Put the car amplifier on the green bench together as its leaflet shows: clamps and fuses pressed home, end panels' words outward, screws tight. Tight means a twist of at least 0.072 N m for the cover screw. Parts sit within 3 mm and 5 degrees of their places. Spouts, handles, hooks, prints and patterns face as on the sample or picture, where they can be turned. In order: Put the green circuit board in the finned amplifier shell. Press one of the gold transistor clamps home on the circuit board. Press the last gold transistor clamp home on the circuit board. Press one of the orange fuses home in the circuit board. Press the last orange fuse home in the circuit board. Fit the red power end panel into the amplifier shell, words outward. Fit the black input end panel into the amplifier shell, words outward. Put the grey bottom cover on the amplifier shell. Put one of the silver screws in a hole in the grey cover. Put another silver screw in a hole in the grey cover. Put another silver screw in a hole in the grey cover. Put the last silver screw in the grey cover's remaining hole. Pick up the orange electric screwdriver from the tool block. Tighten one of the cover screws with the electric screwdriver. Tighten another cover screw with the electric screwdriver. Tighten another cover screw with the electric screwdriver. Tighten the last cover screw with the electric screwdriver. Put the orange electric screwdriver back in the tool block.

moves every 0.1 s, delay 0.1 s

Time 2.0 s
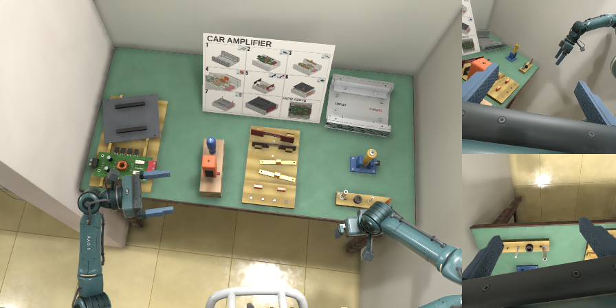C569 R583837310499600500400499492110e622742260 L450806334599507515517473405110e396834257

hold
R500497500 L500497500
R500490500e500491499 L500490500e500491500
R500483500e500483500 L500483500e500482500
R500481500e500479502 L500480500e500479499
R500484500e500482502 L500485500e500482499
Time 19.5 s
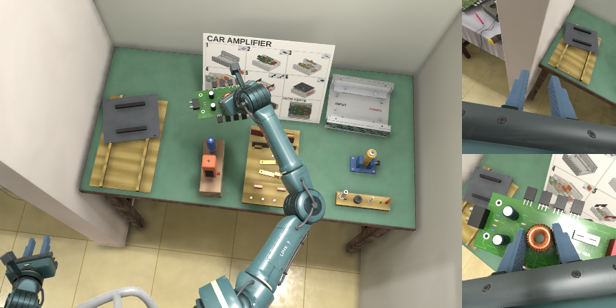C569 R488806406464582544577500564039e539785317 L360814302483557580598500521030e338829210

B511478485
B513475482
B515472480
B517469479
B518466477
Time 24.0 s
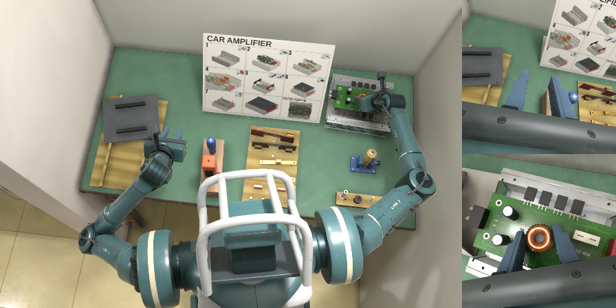C569 R605867439480582554594500534039e617805336 L448814384510558581599500488030e395829304

hold
hold
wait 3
R501498499
hold
hold
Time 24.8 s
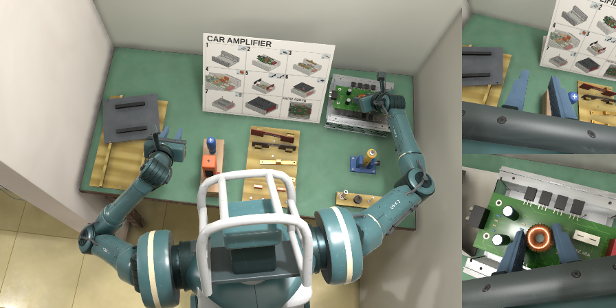C569 R605868439480582554594500534039e617805336 L448814384510558581599500488030e395829304

R500499500
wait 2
R500502501500500499500
R500506502
R500512501
R500517500
R500518500
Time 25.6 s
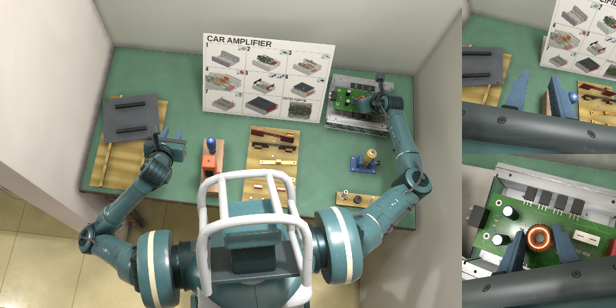C569 R605872440481582554594500534039e616807337 L448814384510558581599500488030e395829304

R500517500
R501513500
R500509499
R500506499
R500504500
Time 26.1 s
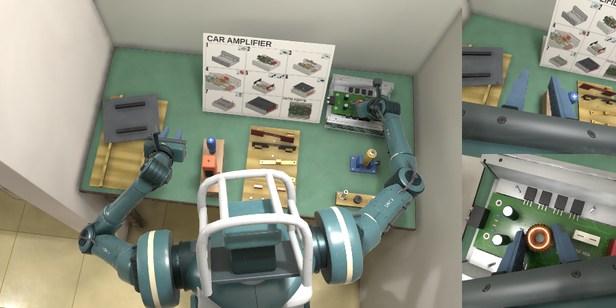C569 R605879440481582554594499534039e612810339 L448814384510558581599500488030e395829304

R500502500500500500500
hold
hold
R500501500500499499510
R500500500500499499509
R500496500 L499500500
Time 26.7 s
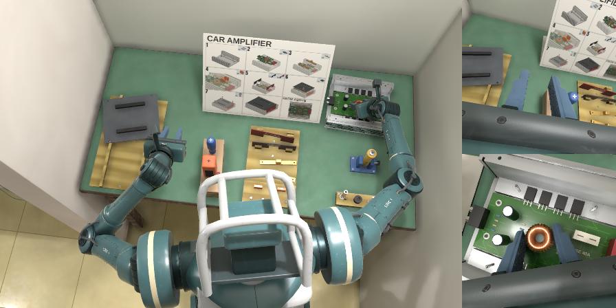C569 R605880440480582554594499535042e611811339 L448814384510558581599500488030e395829304

R500490500
R499482499500501500500
R497477499
R490475496500502500500
R480477493499503500486
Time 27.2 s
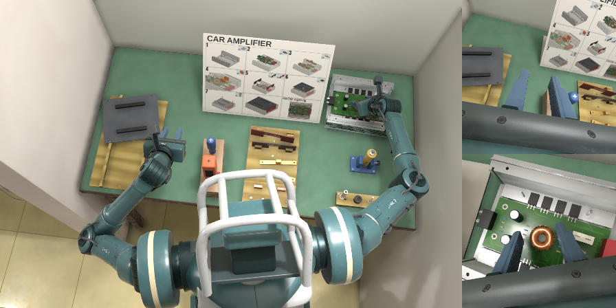C569 R605873440481582555594499534048e615808337 L447814384510558581599500488030e395829303

R468484488499505500500
R459491484500507501500
R453496480500509501500
R450497479499509501500
R448498480499509501500
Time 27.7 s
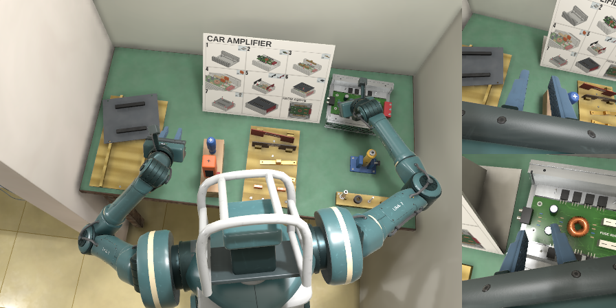C569 R587866432487582556597499524034e620804333 L447814384510558581599500488030e395829303

R449499479500509500500
R450499476500510500500
R452498473499510501500
R454499470499510501500e486514508
R456500467499509500500e484515509
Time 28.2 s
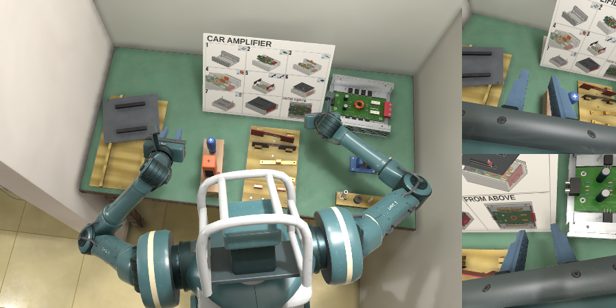C569 R563865420495583556600500509034e615810335 L447814384510558581599500488030e395829303

R457501465500509500500e480519508
R458503464499510500500e476522508
R459504463499510500500
R463505462499509500500
R471507459499508501500e478518501
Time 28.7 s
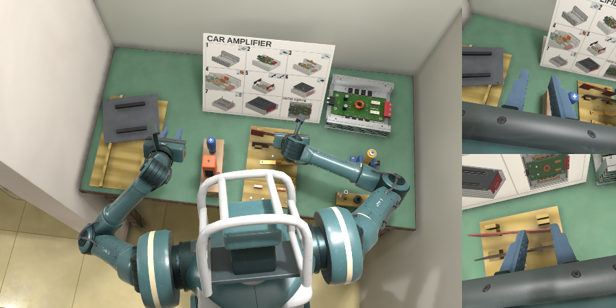C569 R538866399506583555599500489034e604821339 L447814384510558581599500488030e395829304

R480509456500507500500e487506506
R490509457500506500500e495494510
R497508462500505500500e500489511
R501507471499503500500e501490508
R502505482499502500500e501493506 L500500500
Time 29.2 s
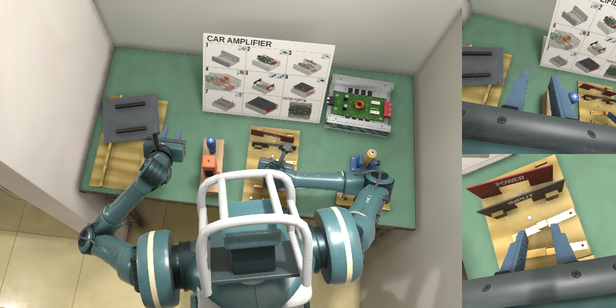C569 R529870377513583554597500477034e597823342 L447814384510558581599500488030e395829303

R502503491e501496503
hold
R500500500
hold
hold
hold
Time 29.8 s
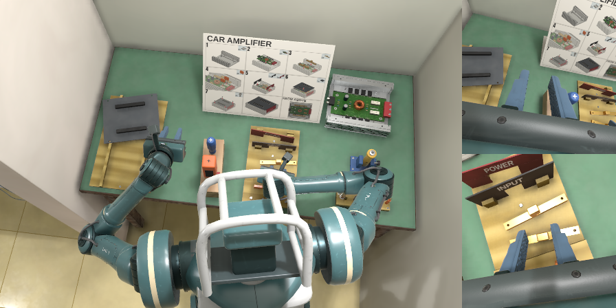C569 R530871372514584553597500475034e597821344 L447814384510558581599500488030e395829303

hold
R500501500 L501499500
hold
hold
hold
R499499506e500496505
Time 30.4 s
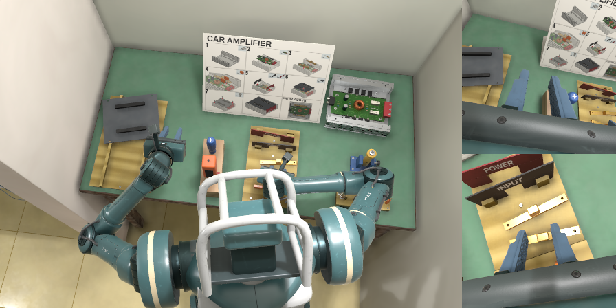C569 R530872372514584553597500475034e597821344 L448813384510558581599500488030e395829304

R498497513500499500500e499490510
R498494522500497500500e500484513
R499493530500496500500e502484511
R504492537500496500500e506484507
R511492541500495500500e511483503
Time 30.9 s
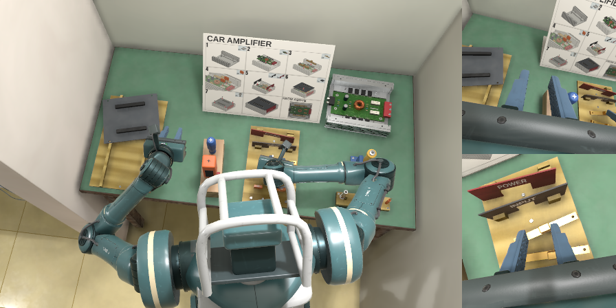C569 R529869380512584553598500479034e597816348 L448813384510558581599500488030e395829304

R520492540501493500500e518481498
R527493538501492500500
R533495535501492500500
R538496534501491500500
R539498533500491500500
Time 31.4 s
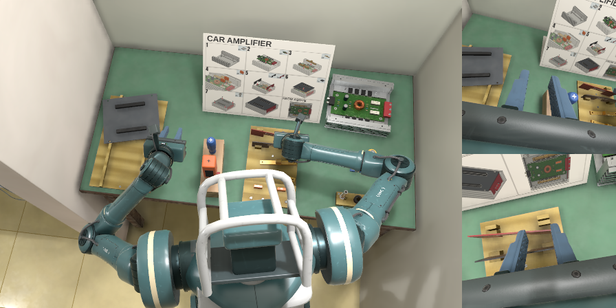C569 R542866403504583555600500493034e607806347 L448813384510558581599500488030e395829304

R538499533500492500500
R533499528501493500500
R527500523501494500500
R519500517500495500500
R512499511500497500500
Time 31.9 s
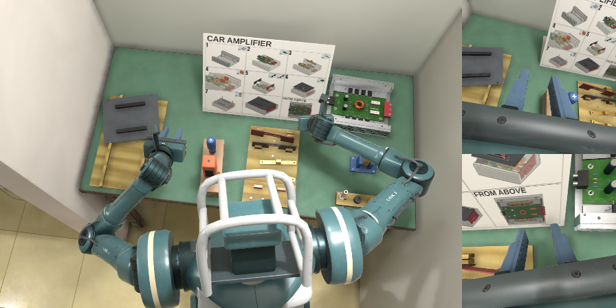C569 R558865418497583556600500505034e616799341 L448813384510558581599500488030e395829304

R506499505
R502500501
hold
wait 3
R500501499
Re500497501
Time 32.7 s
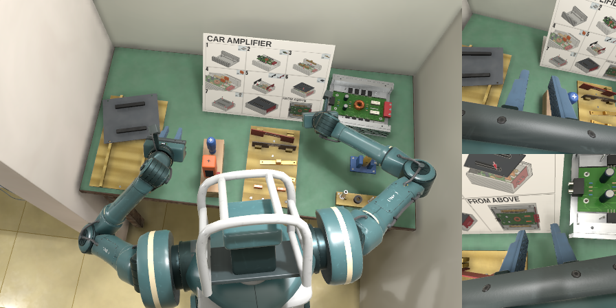C569 R561865421496583556600500508034e616798341 L448813384510558581599500488030e395829304

hold
hold
hold
R496498496
R492496491501500500500
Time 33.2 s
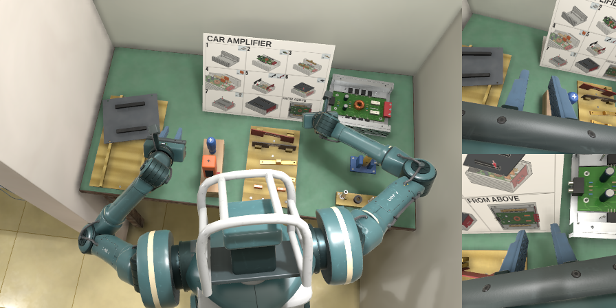C569 R561865420496583556600500508034e616798341 L448813384510558581599500488030e395829304

R486492485
R481489479501501501500
R475487473502502501500
R471486468503502500500
R468485466503501500500
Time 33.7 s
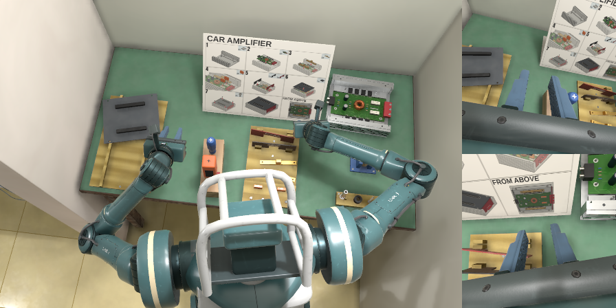C569 R551860409496581558600500506034e617798340 L448813384510558581599500488030e395829304

R467486465502501500500e491505509
R467488464502502500500
R466489464503502500500
R466491463503502500500
R467492464502502500500
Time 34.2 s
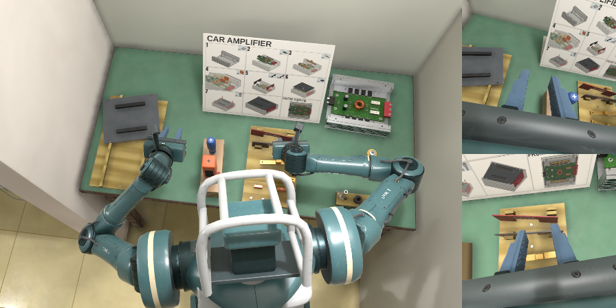C569 R534853389498578563600500503034e611803344 L448813384510558581599500488030e395829304

R467493464502501500500e467517518
R468495465502501500500e462508523
R471497469502501500500e460500525
R476498475502501500500e463496523
R484499481501501500500e471496516
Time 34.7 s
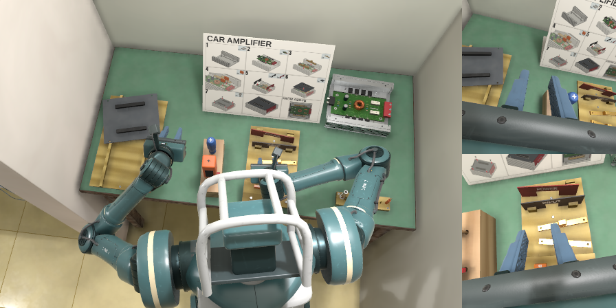C569 R518850371499575566600500501034e593809355 L448813384510558581599500488030e395829304

R490499487e480498509
R495499495e491499504
R498500499500500500500e497500501
hold
hold
B500500499
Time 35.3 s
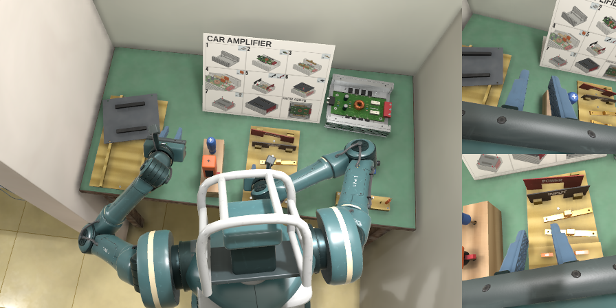C569 R514850366500574567600500500034e583808359 L448813384510558581599500488030e395829304

B503502490
B508506473
B514510455
L499501501 B517512444
B518512441
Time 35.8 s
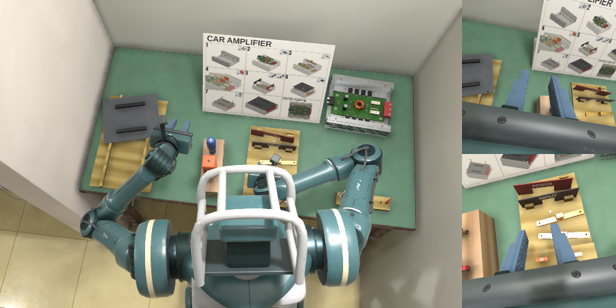C569 R520850369506574567600500491034e587808356 L455813392518558580598500478030e395829315

B517511445
B513509458
B508505475
hold
hold
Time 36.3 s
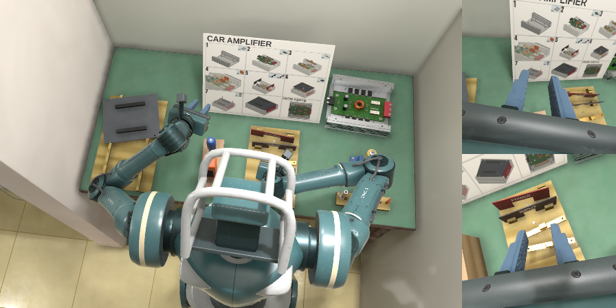C569 R529850372516575565597500476034e594808348 L469814405530558576593500464030e398829340

hold
hold
hold
hold
R500506500
R500513500e499498502
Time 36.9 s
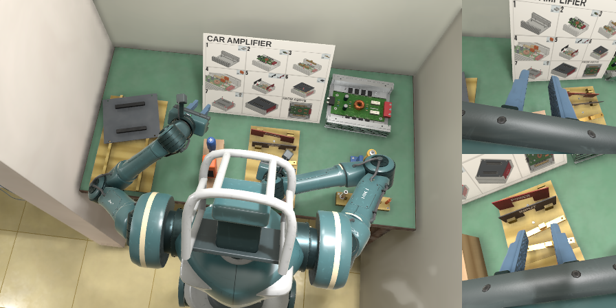C569 R529850371516574565597500476034e594808348 L469813405530558576593500464030e398829340

R500523500e497494505
R500531500e495493507
R500536500e493496507
R500534500e489494510
R500526499e489493510
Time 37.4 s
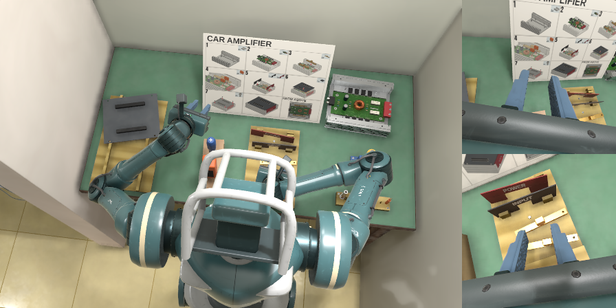C569 R529861371517574565597500475034e592806350 L469813405530558576593500464030e398829340

R501517500e492494507
R500508500e495498503
R500503500e498499501
Re500500500
hold
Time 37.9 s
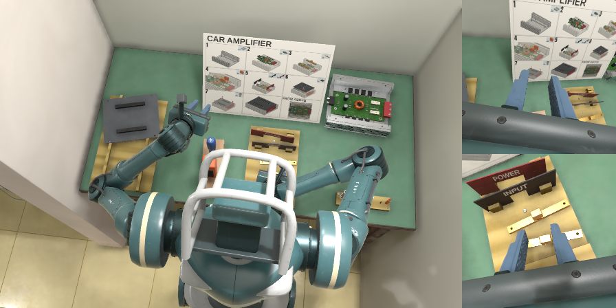C569 R529871372517574565597500475034e588804353 L469813405530558576593500464030e398829340

hold
hold
R500499500
R501499500
hold
R500500500
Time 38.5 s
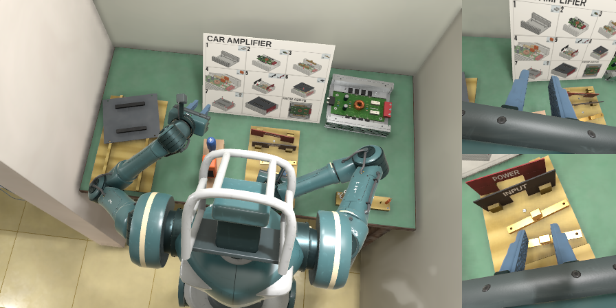C569 R530871372517574565597500475034e589804353 L469813405530558576593500464030e398829340

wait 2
R500493500
R499484500
R499473500e501483506
R499466500e499471511
R499470500e498472510
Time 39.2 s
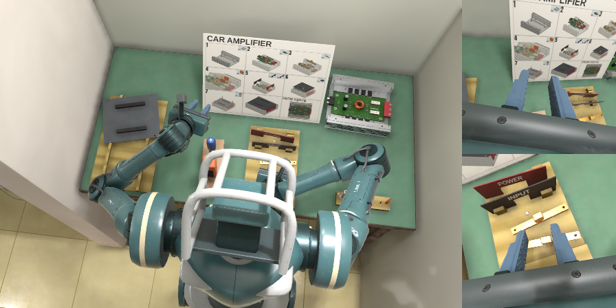C569 R529865371517574565597500475034e589801354 L469813405530558576593500464030e398829340

R500480500500500500500e500482505
R500490500e501494501
hold
hold
R500500500
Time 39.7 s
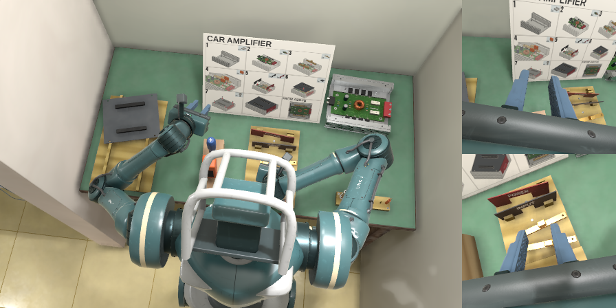C569 R529855371516574565597500476034e589792357 L469813405530558576593500464030e398829340

R500500499
R502503494497500501500
R503508488492500502500
R506514480487500504500
R507518474484500505500
R507516476486500504500
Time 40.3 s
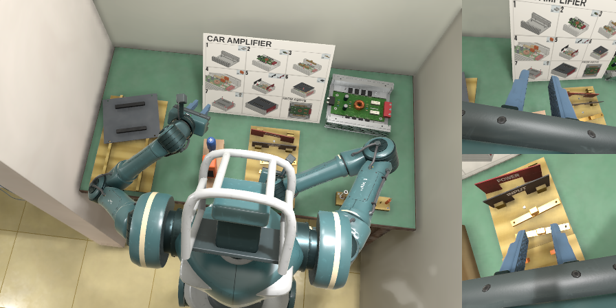C569 R531858366514581556597500476034e593793355 L469813405530558576593500464030e398829340

R504512483490500503500
R502507492494500501500
R501502498498500500500
R500500500
R500500500
hold
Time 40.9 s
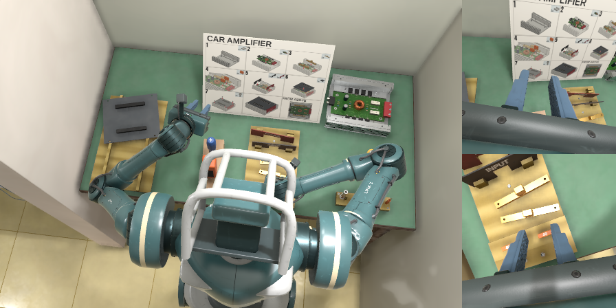C569 R533864359511590542597500475034e598795351 L469813405530558576593500464030e398829340

hold
B502501500
B503501500
B504502500
B505502500
B507502500
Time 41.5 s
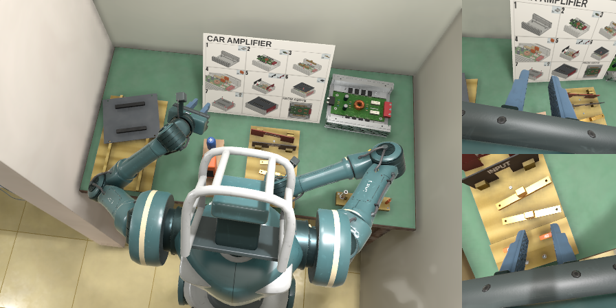C569 R532864360511590543597500475034e598795352 L468813406530558576593500464030e398829341

B508503500
B508503500
B508504500
B509504500
B510504499
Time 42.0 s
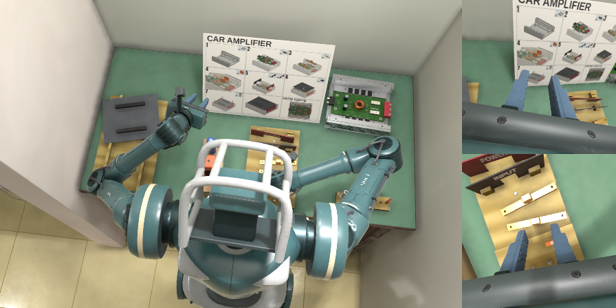C569 R531864364511590543597500475034e596795356 L467813410530558576593500464030e397829345

B510504499
B510504500
B509504500
B509503500
B509503500
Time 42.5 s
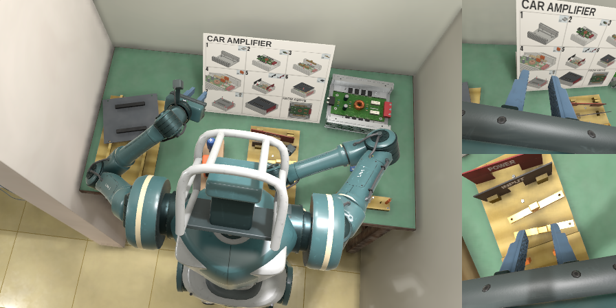C569 R530864370511590543597500475034e595795361 L466813416530558576593500464030e395829351

B508503500
B507503500
B507503500
B506503500
B505502499
